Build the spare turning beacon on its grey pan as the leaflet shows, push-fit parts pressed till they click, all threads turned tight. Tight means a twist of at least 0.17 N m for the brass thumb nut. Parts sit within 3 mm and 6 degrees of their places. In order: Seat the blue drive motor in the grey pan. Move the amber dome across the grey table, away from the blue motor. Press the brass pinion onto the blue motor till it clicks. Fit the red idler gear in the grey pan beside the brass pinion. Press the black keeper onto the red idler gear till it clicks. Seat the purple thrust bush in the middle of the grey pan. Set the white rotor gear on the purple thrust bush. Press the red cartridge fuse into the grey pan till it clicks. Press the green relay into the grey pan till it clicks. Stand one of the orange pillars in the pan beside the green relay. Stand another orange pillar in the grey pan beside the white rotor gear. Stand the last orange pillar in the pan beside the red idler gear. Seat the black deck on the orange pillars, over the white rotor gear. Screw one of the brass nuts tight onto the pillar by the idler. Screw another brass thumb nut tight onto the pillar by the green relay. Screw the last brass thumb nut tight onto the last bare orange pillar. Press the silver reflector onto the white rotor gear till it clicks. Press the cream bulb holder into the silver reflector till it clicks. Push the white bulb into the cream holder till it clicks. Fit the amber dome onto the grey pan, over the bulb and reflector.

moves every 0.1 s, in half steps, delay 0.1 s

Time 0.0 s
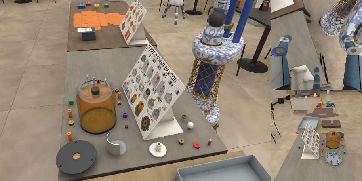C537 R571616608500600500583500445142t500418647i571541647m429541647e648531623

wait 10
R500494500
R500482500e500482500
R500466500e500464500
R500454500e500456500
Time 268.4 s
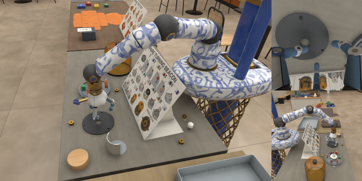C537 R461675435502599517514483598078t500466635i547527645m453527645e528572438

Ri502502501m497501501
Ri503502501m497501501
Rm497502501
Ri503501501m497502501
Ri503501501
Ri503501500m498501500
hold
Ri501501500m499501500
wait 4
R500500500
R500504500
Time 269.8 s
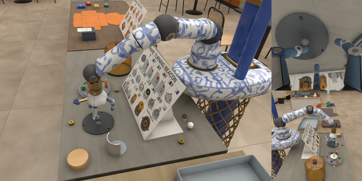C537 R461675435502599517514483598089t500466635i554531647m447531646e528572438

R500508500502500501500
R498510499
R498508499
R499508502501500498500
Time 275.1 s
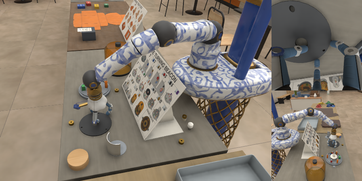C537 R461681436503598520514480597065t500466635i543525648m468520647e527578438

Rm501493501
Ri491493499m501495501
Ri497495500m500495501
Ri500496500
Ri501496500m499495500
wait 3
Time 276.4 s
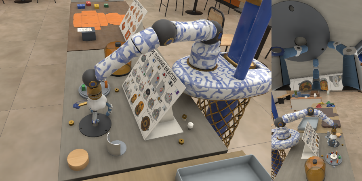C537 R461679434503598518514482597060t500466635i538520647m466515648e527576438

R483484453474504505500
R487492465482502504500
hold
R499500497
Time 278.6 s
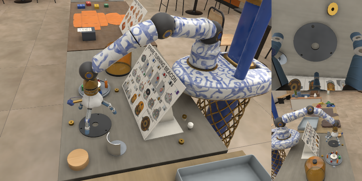C537 R457673424500600500517500599142t500401635i589551635m414549636e526571442

hold
Rt500495494
hold
Rt500501500i499500500m501499501
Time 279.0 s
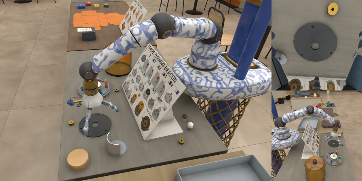C537 R457673424500600500517500599142t500391627i595555629m405555629e526571442

R501502498500498500500t500506505i493496504m507496505
R501506498500496500500t500512510i489493508m511493509
R501510498500494500500t500512510i489493508m511493508
R501510498500494500500t500512509i489494508m510494507
R501508498500494500500t500511508i489494509m508496506
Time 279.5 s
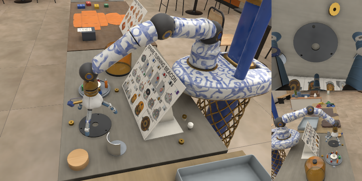C537 R457675424500600500514500599142t500402636i585549636m414549636e526572442

R499508497500494500500t500506504i494497505m507496505
R499508497500494500500t500505502i492495504m509495505
R499508497500494500500t500501500i497498501m502499501
R501508498t500502501i499499501m502499502
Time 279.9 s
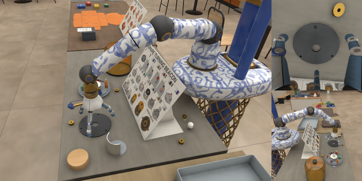C537 R457677423500600500510500600142t500412643i575544644m424544643e525574442

R500508500500498500500
R500508500t500504502i490494505m507496504
R500508500t500499500i500501500m499500500
R502508501t500500501i502501499m499500499
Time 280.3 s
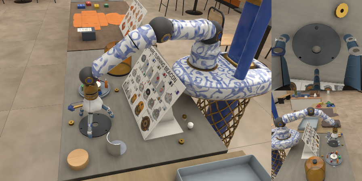C537 R457678423500600500508500600142t500415644i572542645m427542645e525575442

Rt500499500m498501499
R500502500
R500502500
R500504500
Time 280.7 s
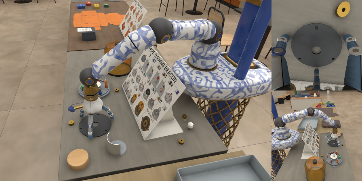C537 R457680423500600500508500600142t500414645i574542645m426543645e524576442

hold
R500502500
R500502500
R500502500
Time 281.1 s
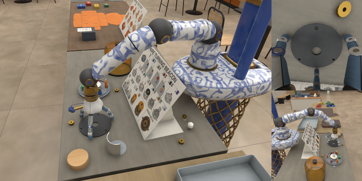C537 R457680423500600500508500600142t500414645i574542645m426543645e524577442

R500502500
R500504500
hold
R500502500
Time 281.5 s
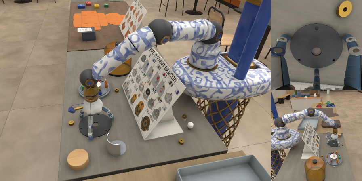C537 R457681423500600500508500600142t500414645i574542645m426543645e524577442

R502504501
hold
R500500500
hold
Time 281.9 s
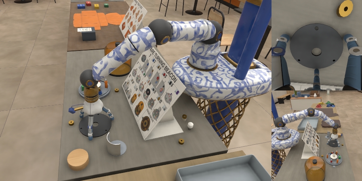C537 R457681423500600500508500600142t500414644i575543644m426543645e524577442

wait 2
Ri499500500
Rt500501500
Rt500503501i500501500
Rt500507502i496498502m504498502
Rt500506502i493496502
Ri497498503m504498502
Rt500498500i498499502m499500500
Rt500498500i495497502m501499500
R500502500500500500500t500504502i488493503m508495503
Rt500508503i486492503m511494504
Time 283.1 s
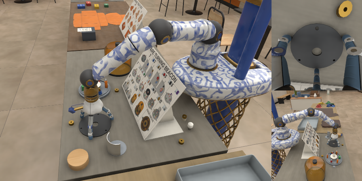C537 R457681423500600500508500600142t500417646i571541646m427542645e524577442

Rt500509503i486492503m511494505
R502504501t500507503i489494503m509495504
hold
R499506502
Rm510496504
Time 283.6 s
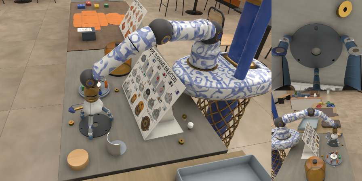C537 R457681423500600500508500600142t500418647i569539646m428540646e524577442

R502508501
hold
hold
R500510500
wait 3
R501508503
hold
R500506500
hold
R500504500
hold
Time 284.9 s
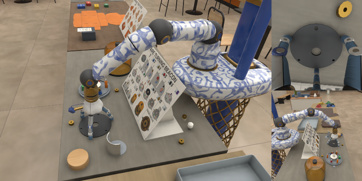C537 R457681423500600500508500600142t500418647i569539646m428541646e524577442

R501504503500498500500t499506501i488494503m509495503
hold
R500502500
hold
hold
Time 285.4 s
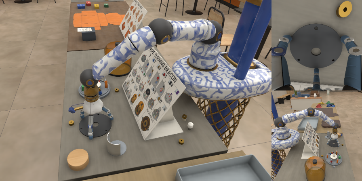C537 R457681423500600500507500600142t500418646i568539646m428540646e524577442

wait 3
R500500500t499506502m509497503
Rt499506502
Rt499506502
R500500500t499506502
R500498500t499506502i490494503
Rt499506502
Rt499505502
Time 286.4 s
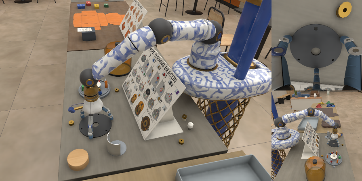C537 R457680423500600500507500600142t500419646i566538647m429540646e524577442

R500500500t499505502m508496503
R500498500t499505502
Rt499505502
R502498501t500506502i492495502m508496503
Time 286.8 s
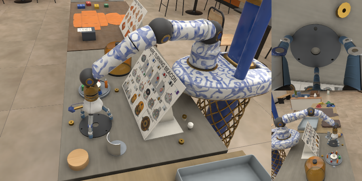C537 R457680423500600500507500600139t500421647i564537647m431539647e524576442

Ri494496502m508496503
R500500500t500506501i494496502m508495502
Rt500506501i494497502m509495502
Rt500506501i493496502m509495502
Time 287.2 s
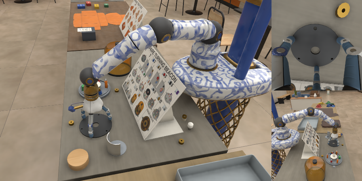C537 R457679423500600500507500600127t500427649i560534649m437536649e525575442

Rt500500499i496498500m503499501
Rt500499499
hold
Rt500499500m503499500
Ri498500500m502500500
Rt500498500i499501500m501500500
R500500500i501502500m500501500
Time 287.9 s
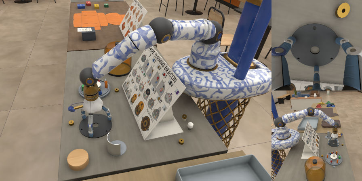C537 R457679423500600500507500600124t500427648i558533648m437535649e525576442

R500496500t500497499i505504499m498502499
R503496499t500498498i507505498m497502498
R503496497i506504498m497502498
Rt500499499i504502499
R501498496
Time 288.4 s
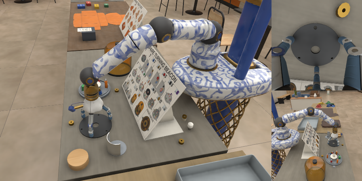C537 R457678422500600500507500600133t500425647i564537647m435537647e525575441

R501500498
hold
R500502500
R500504500
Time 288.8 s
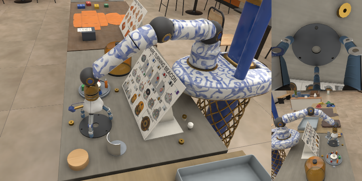C537 R457678422500600500507500600136t500424646i566538647m434538647e525575441

hold
R500502500
R500502500
hold
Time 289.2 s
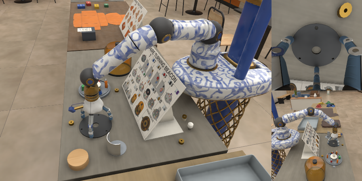C537 R457679422500600500507500600136t500424646i566538647m434538647e525575441

R500502500
R500502500
R500504500
hold
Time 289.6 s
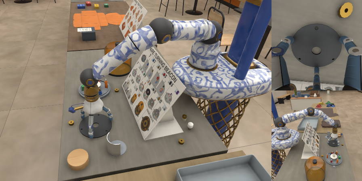C537 R457680422500600500507500600136t500424646i566538647m434538647e525576441

R500500500
Rm501500500
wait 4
Rt500502500i499499500m502499500
Rt500506500i496498500m505497500
hold
R502502501i495497500m505497500
Rt500502500i495497500m501499500
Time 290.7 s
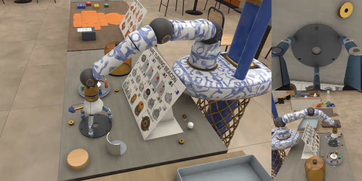C537 R457680422500600500507500600129t500428646i564537646m437537646e525576441

R500502500t500499501i497498501m504498501
Rt500504502i492496502m509494502
hold
R500504500
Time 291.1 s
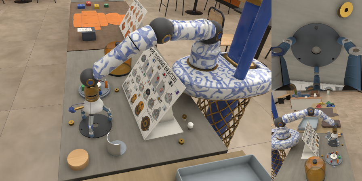C537 R457679422500600500507500600125t500429647i561535647m438535646e525576441

Rt500505501i492496502m509496502
R500504500t500505501i492495502m509496502
Rt500506501i491495502m510495502
R500504500t500505501i490495502m510495502
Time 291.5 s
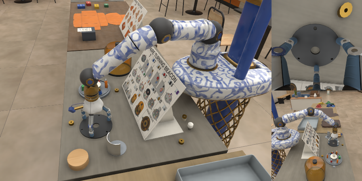C537 R457679422500600500507500600116t500433648i558533648m443532648e525576441

Rt500505500i489495501m510495501
R500504500t500505500i489494501m510495501
Ri488494501m510495501
Rt500501501i491496501m506497501
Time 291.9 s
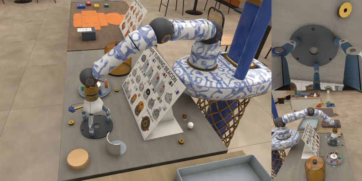C537 R457679422500600500507500600104t500439648i554530649m449528648e525576441

Rt500488498i506505498m492506498
R500504500t500493498i507506497m489508498
R500500500500500500500i508507497m487508497
Ri506504498m491506498
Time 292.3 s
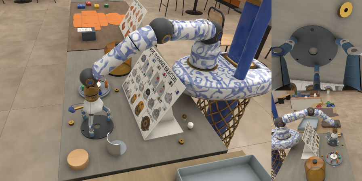C537 R457679422500600500507500600117t500432647i557533647m443533647e525576441

Ri501501500m499501500
Ri499499501m502499501
Rt500499500m503498501
R500498500i499499500
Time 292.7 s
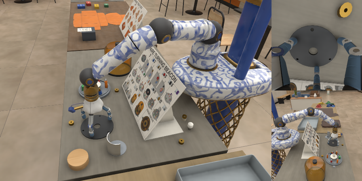C537 R457679422500600501507499600122t500433647i560535647m439535647e525576441

R500492500
R500486500
R500482500
R499482502
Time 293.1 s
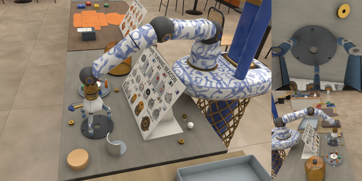C537 R457677422500600500507500600121t500432647i559534646m440535647e525575441

R499488502
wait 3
Rt500498500i501501500m499500500
Rt500494501i505503501m495502501
Rt500493501i509505501m491505500
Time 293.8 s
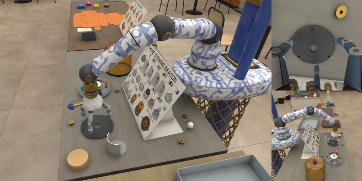C537 R457675422500600500507499600122t500430647i560535647m440535647e525573441

Rt500489500i510505500m491506500
Rt500493499m494504499
Rt500495499
Ri501501500
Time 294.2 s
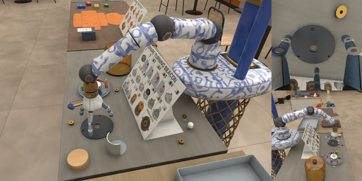C537 R457675422500600500507499600142t500419647i571541647m430541647e525573441

hold
Rt500504500i498499500m502499500
R503498499500494500500t500509500i493496500m507496500
R505498498500484500500t500512500i490494500m511494500
R506496496500470500500t500510500i491495500m510494500
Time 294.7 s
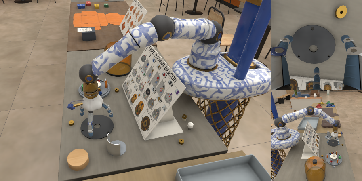C537 R457675422500600501505499600140t500423647i568539647m432539647e526573441

R508496495500458500500t500507500i491495500m510494500
R510496495500450500500t500505500i491495500m510494500
R512494496498446499500t500505500i491495500m510494500
R513494494498444499500t500506500i491495500m510494500
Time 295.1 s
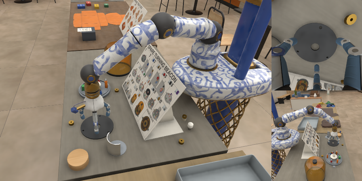C537 R459674421500600501476499597113t500434647i556532647m446531647e526571442

R513496494500444500500t500507500i491495500m510494500
R511494493500444500500t500508500i491494500m510494500
R513494494498446499500t500508500i490494500m504498500
R513496494498446499500t500508500i496498500m504497500
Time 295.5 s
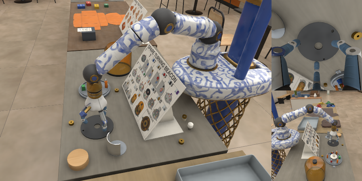C537 R462673420500600501438500579089t500442647i545526647m458524647e526567443

R510496495500444500500t500508500i496498500m503498500
R513498494500444500500t500509500i497498500
R513500494500444500500t500502500i493496499m506497499
R513500494500444500500t500501500i498499500m501500500
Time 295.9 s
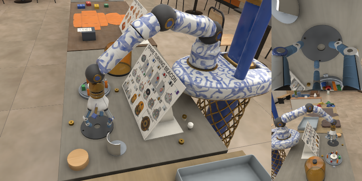C537 R464672418500600500412500547074t500453647i539522647m462522647e526565445

R513502494500446500500t500503499i497498499m503498499
R513504494498444499500t500503500i502501500m498501500
R513504494498444499500
R510504495500446500500
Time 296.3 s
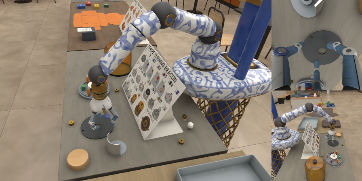C537 R467673417500600500400500506067t500456646i535520646m465520646e526563447

R510504495500446500500
R513504494500444500500
R513504494500446500500
R510502495500456500500
